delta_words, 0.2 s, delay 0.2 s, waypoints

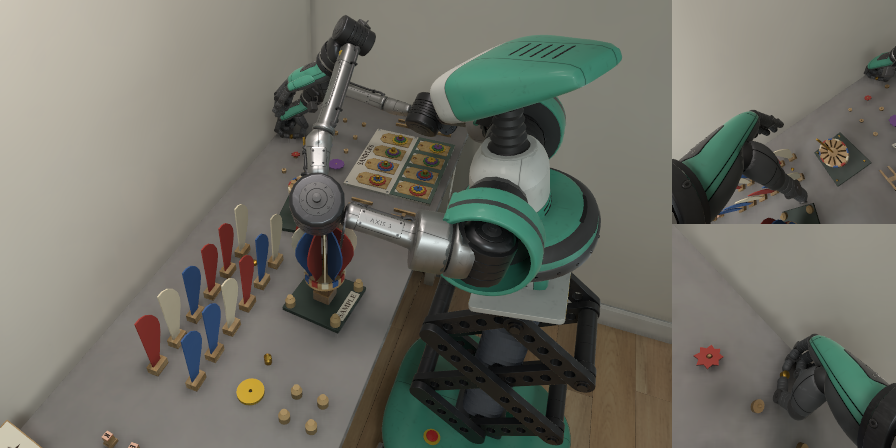R -135 979 1465, 0 100 -1, -99 0 13, 1, tips 18 34 106, 19 58 107, 6 43 69, -10 40 61, -21 40 55. L -56 632 1045, 0 100 0, 93 0 -37, 96, tips 15 12 123, 21 -106 124, 4 -106 125, -13 -107 122, -28 -104 102. Base. Camera 975, 0 68 74, 100 0 0

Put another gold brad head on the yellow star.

R up 7 tipaway 0 close 1t500503499i500497499m500500497r500501496l500500497 L away 1 tipaway 0 B500501500
